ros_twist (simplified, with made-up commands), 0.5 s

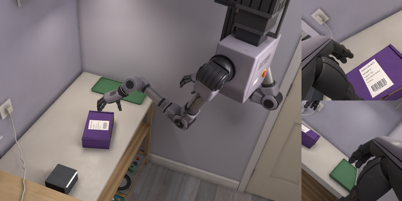R 337 -162 203, 46 25 -85, 73 43 53, 72, tips 15 3 125, 24 90 126, 5 91 126, -15 91 122, -37 90 109. L 546 302 222, 6 5 -100, -80 -59 -8, 96, tips 15 10 124, 26 -103 125, 5 -104 126, -16 -104 122, -39 -97 106. Base. Camera -377 1254 1380, 44 -63 -64, -79 -61 7

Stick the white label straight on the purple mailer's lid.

right_twist: {linear: {x: 0.000, y: 0.000, z: 0.000}, angular: {x: 0.00, y: 0.00, z: 0.00}}
right_gripper: {position: 0.072}
right_thumb: {thumb_x: 0.000, thumb_y: 0.000, thumb_z: 0.000}
right_index: {index_x: 0.000, index_y: 0.000, index_z: 0.000}
right_middle: {middle_x: 0.000, middle_y: 0.000, middle_z: 0.000}
right_ring: {ring_x: 0.000, ring_y: 0.000, ring_z: 0.000}
right_little: {little_x: 0.000, little_y: 0.000, little_z: 0.000}
left_twist: {linear: {x: -0.023, y: -0.011, z: 0.035}, angular: {x: 0.00, y: 0.00, z: 0.00}}
left_gripper: {position: 0.096}
left_thumb: {thumb_x: 0.000, thumb_y: 0.000, thumb_z: 0.000}
left_index: {index_x: 0.000, index_y: 0.000, index_z: 0.000}
left_middle: {middle_x: 0.000, middle_y: 0.000, middle_z: 0.000}
left_ring: {ring_x: 0.000, ring_y: 0.000, ring_z: 0.000}
left_little: {little_x: 0.000, little_y: 0.000, little_z: 0.000}
cmd_vel: {linear: {x: 0.000, y: 0.000}, angular: {z: 0.000}}
